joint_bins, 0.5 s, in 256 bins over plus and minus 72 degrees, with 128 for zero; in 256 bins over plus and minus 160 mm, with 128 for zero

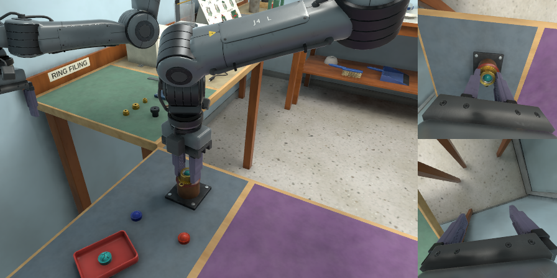R joints 16 3 30 84 26 -97 42, 479 -460 98, 13 10 -99, 99 -12 12, 94. L joints 60 14 -92 80 -75 -27 147, 415 33 66, 0 0 -100, 10 99 0, 32. Torso joints 612. Base. Camera 855 318 515, -73 -39 -57, -47 88 1

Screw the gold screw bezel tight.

128 128 128 128 128 128 128 255 138 126 112 130 137 139 51 57 129 128 128 128
